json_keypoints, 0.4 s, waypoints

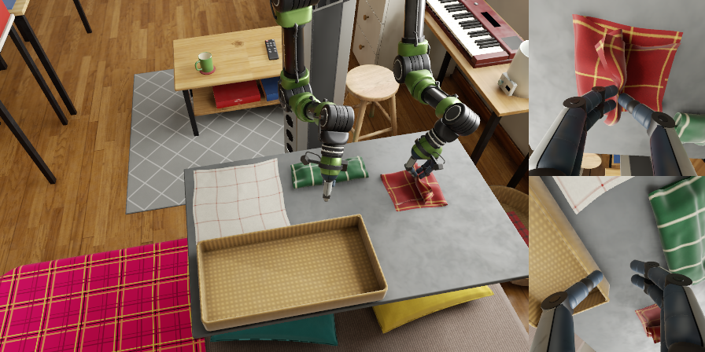R 456 -334 123, 0 0 -100, -76 65 0, 38, tips 0 -29 146, 12 27 147, -12 27 147. L 510 -16 61, -1 1 -100, -35 -94 0, 0, tips 0 10 146, 12 -7 148, -12 -8 147. Base. Camera 1044 -811 1115, -57 27 -78, 48 88 -5
{"right": {"points": [456.0, -333.5, 243.4, 478.1, -352.5, 123.4, 433.7, -314.5, 123.4], "thumb": [0.0, -28.5, 145.8], "index": [11.5, 26.8, 146.8], "middle": [-11.5, 27.2, 147.1]}, "left": {"points": [510.7, -16.9, 180.6, 506.2, -25.5, 60.6, 513.2, -6.6, 60.6], "thumb": [0.0, 9.9, 146.1], "index": [11.5, -7.0, 147.5], "middle": [-11.5, -7.8, 147.3]}, "base": [0.0, 0.0, 0.000]}

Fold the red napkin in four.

{"right": {"points": [456.2, -333.4, 243.3, 478.4, -352.4, 123.3, 433.9, -314.3, 123.3], "thumb": [0.0, -28.6, 145.8], "index": [11.5, 26.9, 146.7], "middle": [-11.5, 27.3, 147.0]}, "left": {"points": [504.9, -32.0, 154.5, 500.8, -41.2, 34.5, 507.8, -22.5, 34.5], "thumb": [0.0, -1.6, 141.5], "index": [11.5, 2.6, 143.1], "middle": [-11.5, 1.4, 143.6]}, "base": [0.1, 0.0, 0.000]}
